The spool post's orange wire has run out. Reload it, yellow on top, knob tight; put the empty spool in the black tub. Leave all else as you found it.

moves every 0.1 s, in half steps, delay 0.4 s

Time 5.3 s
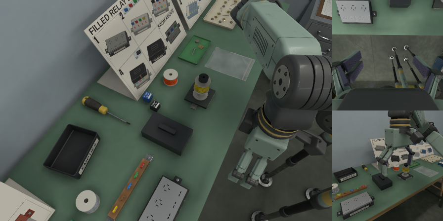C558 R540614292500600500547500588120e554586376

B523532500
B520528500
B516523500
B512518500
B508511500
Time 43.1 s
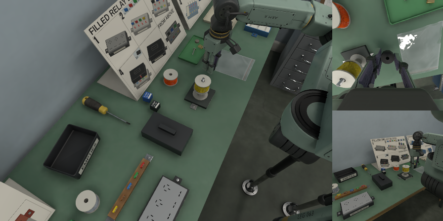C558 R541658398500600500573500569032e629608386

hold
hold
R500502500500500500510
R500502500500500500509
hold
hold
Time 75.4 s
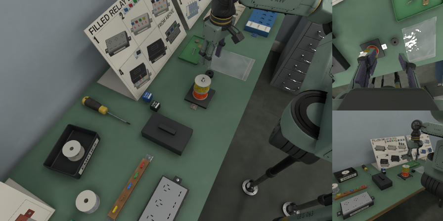C558 R538639392500600499575501566056e626599384

R500518500
hold
R500502500500502500500
hold
hold
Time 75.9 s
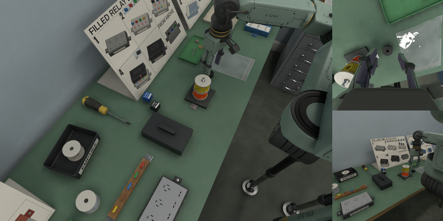C558 R541655398500600500577500564055e629607385

R500514500500500500496
R499530498500500500493
R499538498
R500538500
R501528502
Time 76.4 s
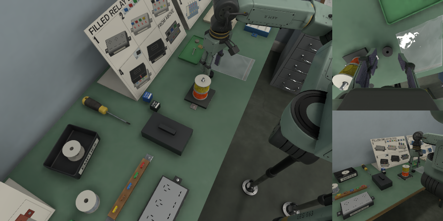C558 R541656398500600500577500563055e629608385

R502520499
hold
R500502500
R500500500500500500474
hold
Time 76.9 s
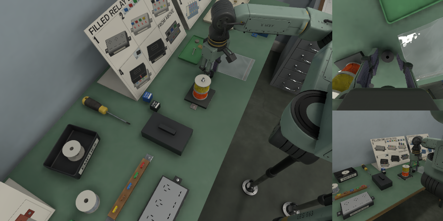C558 R541665398500600500577500563048e630612386

hold
hold
hold
hold
hold
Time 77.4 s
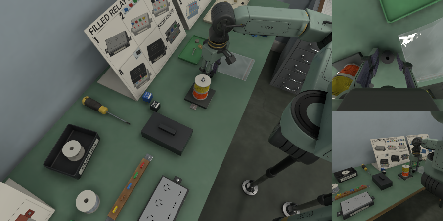C558 R541666397500600500577500563044e630613386

hold
hold
hold
R498474501
R498446501500498500500
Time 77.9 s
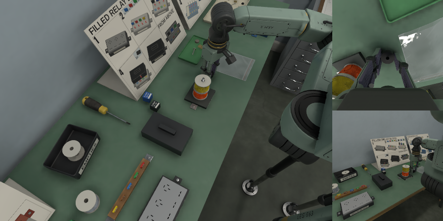C558 R541666397500600500577500563032e630613386

R499428498500488500500e494462494
R498420497500478500500
R497416490500470500500
R493422483500466500500
R485434469499466498500
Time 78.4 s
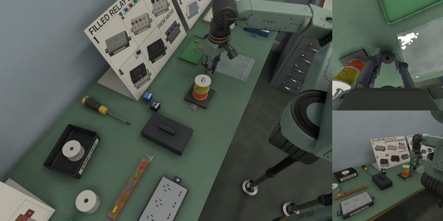C558 R541658397500600500576500565032e629610386

R479444454499466498500
R473464440500464500500
R470486430500464500500e468488513
R470502430497466499500e467492514
R472510438497468499500
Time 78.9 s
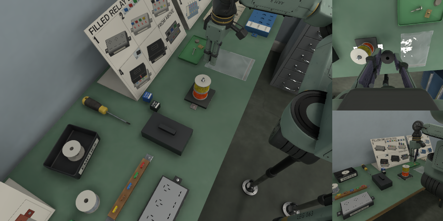C558 R538638392500600500554500584032e626601385

R481518458498476501500
R490520478498486501500
R496514493
R499504498
hold
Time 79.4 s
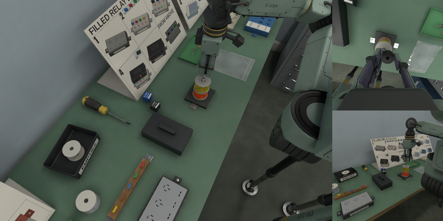C558 R531636375501600500525500597032e617599389

hold
R501508502500486500500
R501516502500472500500
R500520500500472500500
R500516500500480500500
R500510500500488500500
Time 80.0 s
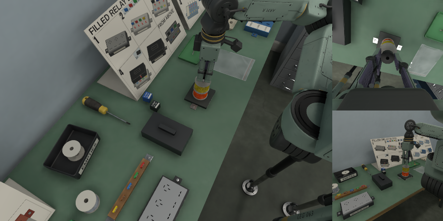C558 R530638373500600499521501598032e615600390

hold
hold
R501502502502520499500e507480492
R501502502502544499500
R500502500502572499500
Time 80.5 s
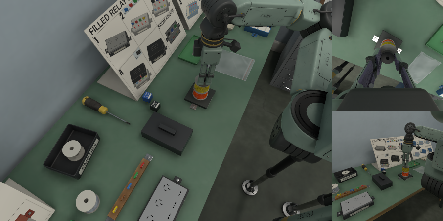C558 R530642373500600499501501600032e614606392

R500502500502592499500
R500502500502602499500e516440471
R500502500502602499500e509458479
R500502500502604499500e504474486
R500502500501602497500e498492497
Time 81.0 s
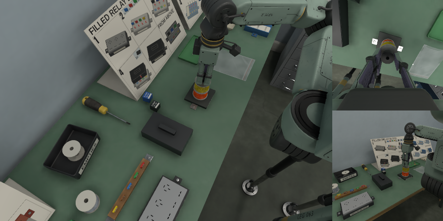C558 R530642373500600499531501595032e616601390

R500502500501604497500e498490497
R500502500501604497500e499492498
R500502500499604498500e496504505
R500500500499602498500e497500502
R500500500499604498500e497496499
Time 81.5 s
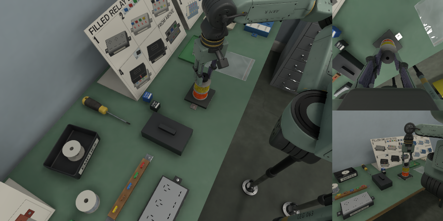C558 R530642373499600500596501528032e619592385

R500500500499604498500e496506505
R500500500499602498500e497500502
R500500500499602498500e499494498
R501500502500604500500e497506504
R501500502500602500500e498502501
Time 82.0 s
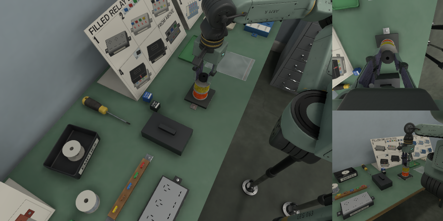C558 R529642373500600500576500435032e619591385

R501500502500604500500e499496498
R501500502500602500500e499506503
R501500502498604501500e500502500
R501500502500602500500e502498499
R501500502500602500500e500508504
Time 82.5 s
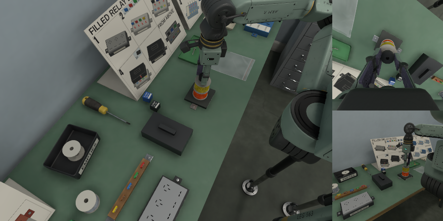C558 R529642373500600500489500401032e618592385

R501500502498602501500e502502499
R501500502500604500500e503494496
R501500502501604502500e503498498
R501500502501604502500e502502499
R501500502500604500500e502502499
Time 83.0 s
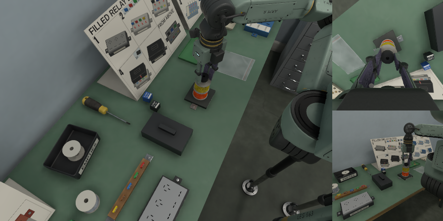C558 R529642373501600500411500454032e618592386

R501500502500604500500e502502499
R501500502502598499500e503494496
R500500500502560499500
hold
hold
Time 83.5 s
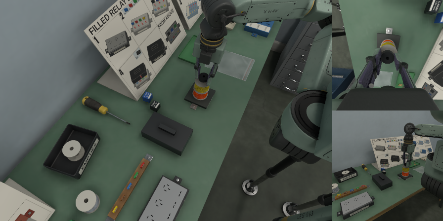C558 R530642373500600499412501548032e618592385

hold
R501500502500480500510
R500500500500458500509
R500500500503428501500
R500500500503402501500e484554529
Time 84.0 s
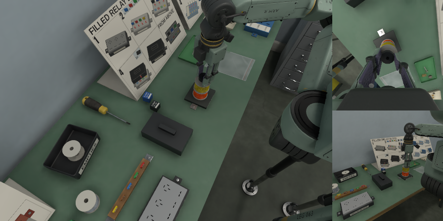C558 R530642373500600499443501582032e619591385

R499500498500394500500e487534519
R497502499499392498500e493512508
R500500500500390500500e495506503
R500500500500390500500e498502501
R500500500500392500500e500500500
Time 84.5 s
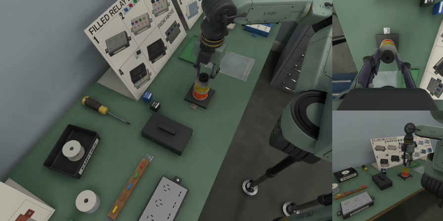C558 R530642373500600500410500543041e617599389

R500500500500392500500e500500500
R500500500500390500500e500500500
R500500500500392500500e500500500
R500500500500390500500e502498499
R500500500500390500500e502498499
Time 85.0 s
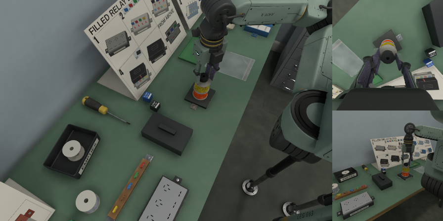C558 R530642373500600500417500444041e616601390

R500500500500392500500e500500500
R500500500500392500500e500500500
R500500500500392500500e500500500
R500500500500390500500e500500500
R500500500500390500500e500500500
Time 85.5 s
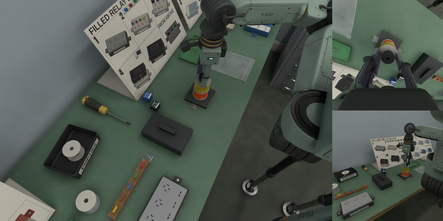C558 R530642373500600500506500400041e616601390

R500500500500390500500e502498499
R500500500500392500500e500500500
R500500500500392500500e500500500
R500500500500390500500e500500500
R500500500500392500500e500500500
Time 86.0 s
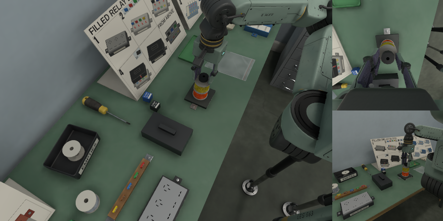C558 R529642373500600500589500455041e616601390

R500500500500390500500e500500500
R500500500500392500500e500500500
R500500500500390500500e496510505
R500500500500400500500
R500500500500436500500e490524510
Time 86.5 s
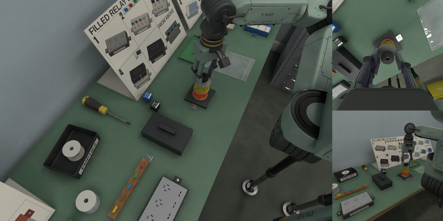C558 R530642373500600500584500555041e616601390

R500500500500478500500
hold
hold
R500502500500520500481
R500500500502544499500
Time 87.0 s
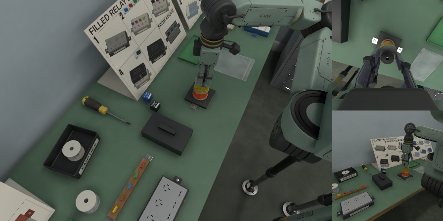C558 R530642373500600499511501599041e615605392

R500500500502572499500
R500500500500596500500e518446474
R500500500498608501500
R500500500500612500500e510464481
R500500500500608500500e504484491
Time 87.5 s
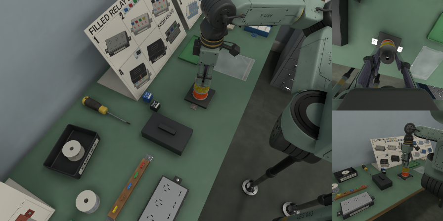C558 R530642373500600500525500597037e615603391

R500500500500610500500e504492495
R500500500500610500500e501502502
R500500500500610500500e500510504
R500500500500608500500e501496497
R500500500500610500500e501496497
